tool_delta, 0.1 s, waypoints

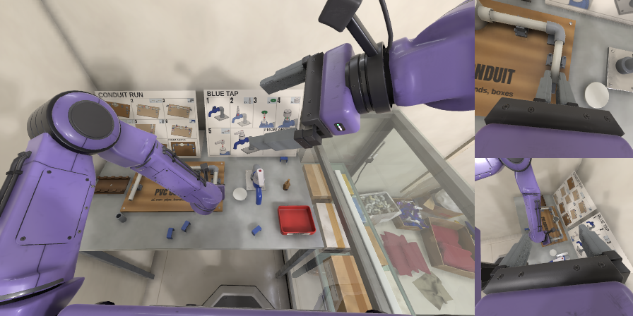R 45 183 243, -72 58 38, 19 -37 91, 94. L -92 653 382, -1 79 62, 100 0 1, 15. Base. Camera 678, 0 77 64, 100 0 0

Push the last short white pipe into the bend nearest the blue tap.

R500500500 L500500500499500501512 B500500500
